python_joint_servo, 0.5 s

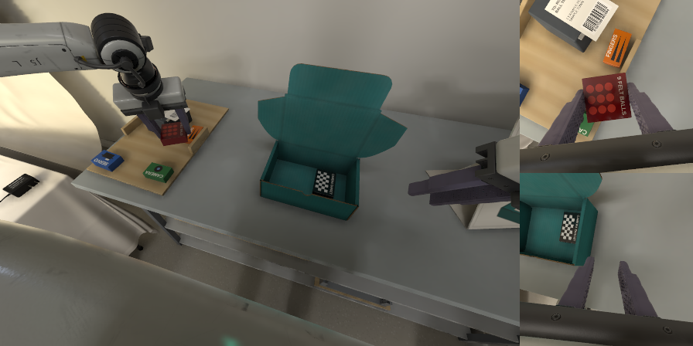R joints 105 73 -96 127 -86 68 56, 429 -226 161, 31 30 -90, 2 -95 -31, 39. L joints 116 67 -117 114 -102 79 78, 483 377 125, 30 19 -94, 52 -85 0, 64. Torso joints 343. Base. Head 17 52. Camera 142 22 485, 59 18 -79, 29 -96 0
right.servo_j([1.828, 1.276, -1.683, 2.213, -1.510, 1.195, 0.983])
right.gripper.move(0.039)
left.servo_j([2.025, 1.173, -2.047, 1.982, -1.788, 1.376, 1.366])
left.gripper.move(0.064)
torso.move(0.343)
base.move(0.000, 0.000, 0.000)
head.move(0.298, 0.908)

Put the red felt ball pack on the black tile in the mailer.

right.servo_j([1.828, 1.277, -1.682, 2.213, -1.508, 1.196, 0.982])
left.servo_j([1.986, 0.930, -1.995, 2.079, -1.752, 1.314, 1.420])
left.gripper.move(0.058)
torso.move(0.342)
head.move(0.296, 0.907)
